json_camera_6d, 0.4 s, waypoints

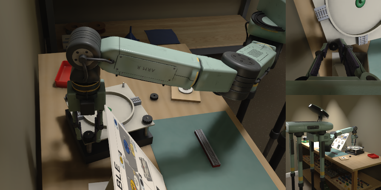R -138 93 818, -7 77 63, 98 -5 18, 33. Base. Camera 703, 7 -77 -63
{"arm": {"position": [-0.138, 0.093, 0.818], "rotation": [-0.172, -0.634, 0.754, 0.982, -0.053, 0.179], "gripper": 0.033}, "base": [0.000, 0.000, 0.000]}

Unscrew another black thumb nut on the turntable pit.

{"arm": {"position": [-0.138, 0.093, 0.819], "rotation": [0.619, -0.462, 0.635, 0.782, 0.436, -0.446], "gripper": 0.033}, "base": [0.000, 0.000, 0.000]}
